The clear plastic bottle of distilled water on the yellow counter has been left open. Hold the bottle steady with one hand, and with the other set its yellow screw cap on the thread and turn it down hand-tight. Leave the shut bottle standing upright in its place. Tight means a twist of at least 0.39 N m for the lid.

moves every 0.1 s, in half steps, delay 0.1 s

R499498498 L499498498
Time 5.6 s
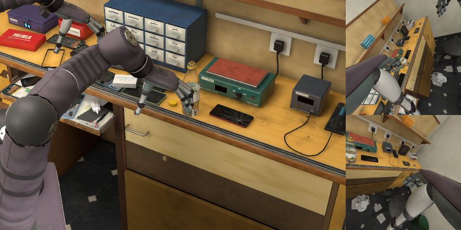C537 R493731569500600500596500527114t515476637i521609641m504609641r487610636l472611618e432669474 L428723635500600500404500473114t515524637i521391641m504391640r487390636l472389618e330682577

hold
Li501500500r500512501l500503502
Li502500500m501500500r501549491l498528508
Li502500500m502500500r502571464l501567494
R501500497 Lr504559438l505575459
Li501500500r502528452l506545439
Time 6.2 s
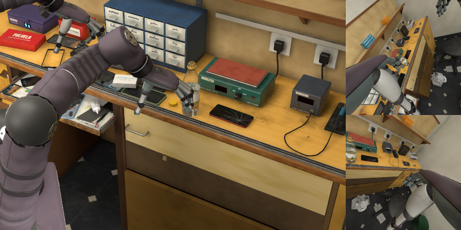C537 R493731569500600500596500527114t515476637i521609641m504609641r487610636l472611618e432669474 L428723635500600500404500473114t515525637i523391641m505391641r489454612l471442621e330682577

hold
Lr501501492l502499484
Rt500501500i500499500m500499500r500499500l500499500 L501500497t500499500i500501500m500501500r500499493l501498495
R504502507505500501500t500503501i500498500r500495500l500496502 L509506504500498500500t500489502i500512500m500512500l501499497
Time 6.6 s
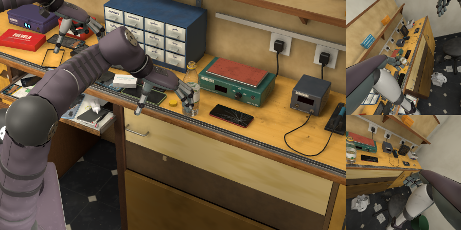C537 R493731569500600500596500527114t515476638i521609641m504609641r487610636l472611618e432669474 L428723635500600500404500473114t515525637i524391641m506391640r491469572l478470565e330682577

R514508519512498504500t500515505i500490501m500493500 L523514514500496500500t500486502r500499498
R530520538520496509500t500503501i500496500m500496500 L545528528500492500500t500485502i500511500m500512500
R543530556530494515500 L567540544500486500500i500511500m500512500
R552536569536492518500 L582552553500484500500i500512500m500512500
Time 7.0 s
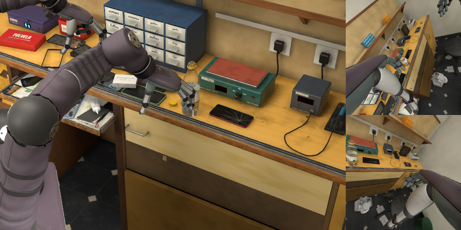C537 R495733574497600507596501528105t515483640i521603641m504604641r487605636l472607620e435670476 L433726638500600500404500470090t515510640i524404641m506405641r491468570l478469563e336678580

R555538574542492519500 L588556559500482500500i500511500m500512500
R556540576544492518500 L588558559502482499500t500496498i500512500m500512500
R556542576544494518500 L588558559502482499500t500491499i500512500m500512500
R556542576544494518500 L587560557502482499500t500489500i500511500m500510500
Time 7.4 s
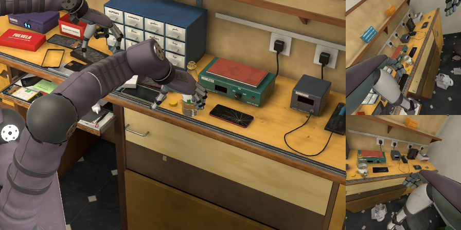C537 R504740588485595529594505533109t515480639i521604641m504605641r487605636l472607620e444673481 L447735649499600499408499461068t515504640i524420641m506421641r491468570l478469563e351672588

R553544575542494519500 L585560556502482499500t500489500i500505500m500505500
R551544576542492519500 L584562557502482499500t500490500i500503500m500503500
R550546577544492518500 L584562557502482499500t500494500m501500500
R550548577544492518500 L583564555502482499500t500497500i500505499m500505499r500500499l500500499
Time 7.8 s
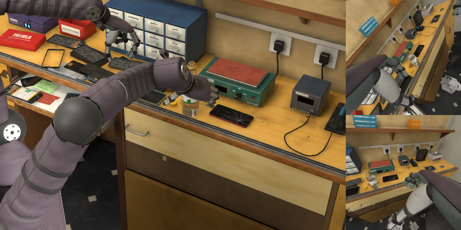C537 R513748604471581551591507540109t515480639i521604641m504605641r487605636l472607620e457681487 L464747660499600499413499450045t515490640i524429641m506429641r491468570l478469563e368669597

R548550579544494518500 L583564555502482496500t500499500i500501500m500501500r499500500l500499500
R548550579542494519500 L580568554502482496500t500498500i500501500m500502500r499500500l500499500
R546552580542494519500 L580568554502482496500t500488499i499504499m500504499r500499498l500499498
R545554581544492518500 L579572553502482499500t500499500i500499500m500498500r501500500l500501500
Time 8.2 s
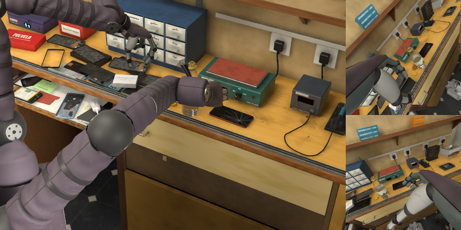C537 R521756619461563567589507545109t515480639i521604641m504605641r487605636l472607620e474696492 L478759670500600499419499441038t515486640i523432640m506432640r491468569l478468562e382672609

R542556580544492518500 L578574551502482499500l500501501
R539558579544494518500 L573578547502482499500m500496501
R535558577542494519500 L569578544502482499500
R531562575542494519500 L564582543502482499500i500499500
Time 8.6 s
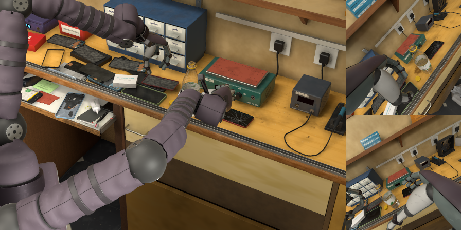C537 R527764634452541577586505551109t515480639i521604641m504605641r487605636l472607620e489724496 L490773679499600499426499433042t515487640i524430641m506429641r492468570l478469563e396679619

R527566575542494519500 L560588541502482499500
R523570568541496517500e500708573 L551590534502484499500
R513568560536496518500e477676582 L539584525502488499500e569546526
R504560545530496515500e466632575 L524570516502492499500e553538517
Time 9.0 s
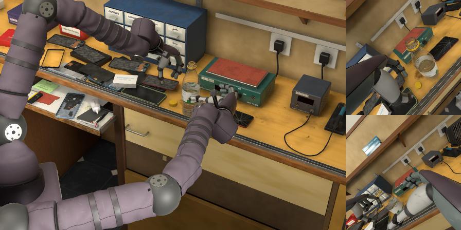C537 R531774647445517582583501555109t515480639i521604641m504605641r487605636l472607620e491758507 L500788685499600499432499426043t515487640i524429641m506429641r492468570l478469563e410687625

R494550529523496511500 L511556507e535532511
R493532516516498507500 L504536502
R494518506 L502518499
hold
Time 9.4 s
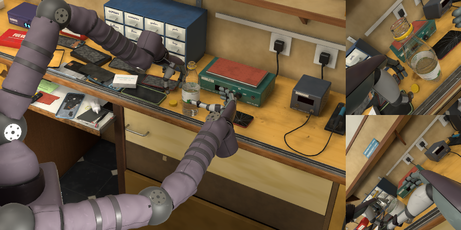C537 R530781651443506582582500557109t515480639i521604641m504605641r487605636l472607620e487771515 L501796687499600499434499425043t515487640i524429641m506429641r492468570l478469563e415691627

Rt500499500
hold
hold
hold
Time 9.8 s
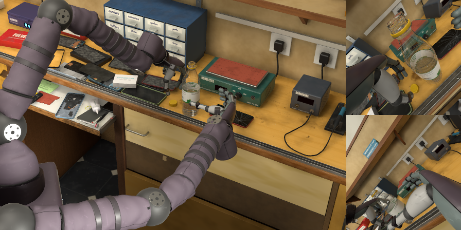C537 R530781651443505582582500557110t515479639i521604641m504605641r487605636l472607620e486772515 L502796687500600500433499425043t515487640i524429641m506429641r492468570l478469563e415691627

hold
R495494496 L498496497
L497494495
hold
R497496495 L498496497
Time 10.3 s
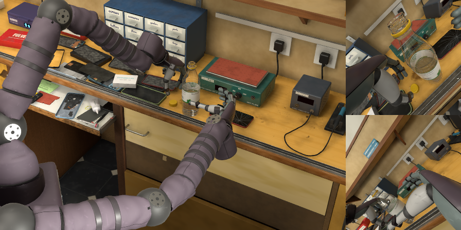C537 R530781651443505582582500557110t515479639i521604641m504605641r487605636l472607620e487771514 L501796687500600500433499425043t515487640i524429641m506429641r492468570l478469563e415691627

hold
R498496497
hold
L498504497
L498514497
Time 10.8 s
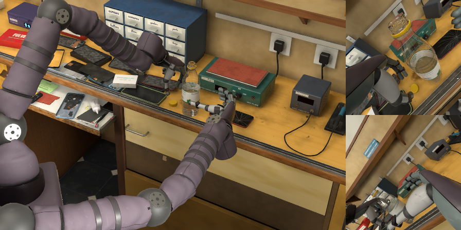C537 R530781651443505582582500557110t515479639i521604641m504605641r487605636l472607620e487771514 L502796687500600500433500425043t515487640i524429641m506429641r492468570l478469563e415691627

L500528496
L500538496
L500546496
L499548498
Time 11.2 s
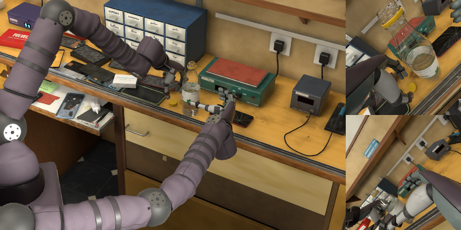C537 R530781651443505582582500557110t515479639i521604641m504605641r487605636l472607620e487771514 L502803686499600500433499425043t515487640i524429641m506429641r492468570l478469563e417693627

L499544498
L499538498
L498528497
L498522497
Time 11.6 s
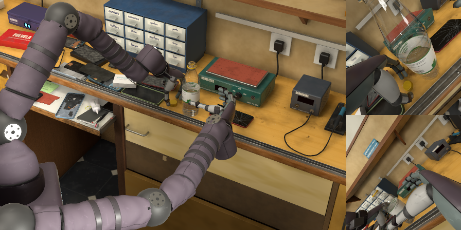C537 R530781651443505582582500557110t515479639i521604641m504605641r487605636l472607620e487771514 L502810686499600500434499425043t515487640i524429641m506429641r492468570l478469563e419697630

hold
L499504498
L497500499
hold
hold
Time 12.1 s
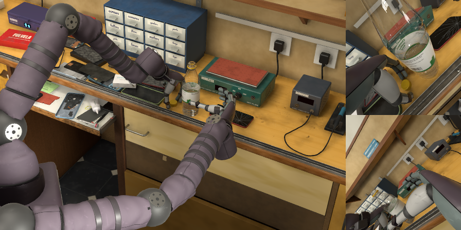C537 R530781651443505582582500557110t515480639i521604641m504605641r487605636l472607620e487771514 L502811686500600500433500425043t515487640i524429640m506429641r492468570l478469563e419698632

Rt500503501i500497500m500496500r500496500l501498501 Lt499496500i500503500m500504500
Rt500512501i500488500m500488500r500488500l501487501 L498496497t500495500i500504500m500505500
Rt500513501m500488500r500488500 Lt500495500i500505500m500505500
Rt500507500i500501500m500501500r500495500l500495499 Lt500495500i500505500m500505500
Rt500504500i500497500m500498500r500496500l499499499 Lt500496500i500504500m500505500
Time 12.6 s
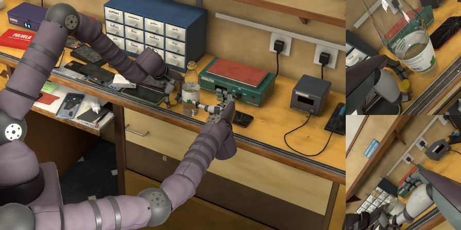C537 R530781651443505582582500557090t515492640i521596641m504597641r488594636l473596621e487771514 L502811686500600500433499425031t515482640i524435640m506436641r492468570l478469563e419698631

Rt500501500i500496500m500496500r500498500 Lt500496500i500505500m500505500
Rt500504501i500495500m500496500 L499498498t500495500i500505500m500505500
Rt500514501i500492500m500495500 L499494498t500500499i500505500m500500499
Rt500501500i500498500m500499500 L499476498i500505500
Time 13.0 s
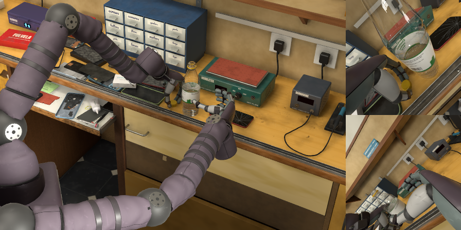C537 R530781651443505582582500557073t515501641i521588641m504590641r488592636l472594621e487771514 L502811686500600500433499425026t516481640i524441641m506438641r492468570l478469563e419698631

Rt500506500i500494500m500496500 L499452498502498499500t500497499i500500499m500502499
Rt500492498i500503500m500501500 L499416498502486499500t500488499i499502499m500506499r500500499l500500498
Ri500503500m500501500 L499390498502474499500t501484497i499504498m500508498r500500496l500500497
L500374496500464500500t501484497i499507498m500509497
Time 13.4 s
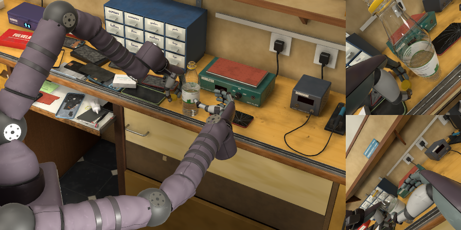C537 R530781651443505582582500557080t515495640i521589641m504590641r488592636l472594621e487771514 L502797687501600500441501420023t516478639i524441640m506438641r492468567l478468561e417692626

R497498499 L500370493500458500500t501483496i499508497m500511495r500500496l500499497
R490498511500502500500t500499500 L501370490499456503500t501482496i498509497m499512495r500499496l500499497
R482500525497504499500 L504368488499454503500t501479495i498509497m499513495l500499497
R472502545496508498500 L507370484499454503500t501478494r500499497l500499497
